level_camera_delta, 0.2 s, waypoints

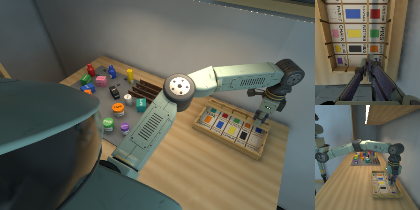R 418 600 492, 0 100 0, 57 0 83, 3. Base. Camera 677, 0 71 70, 100 0 0

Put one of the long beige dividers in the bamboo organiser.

R500513500500500500497 B500500500
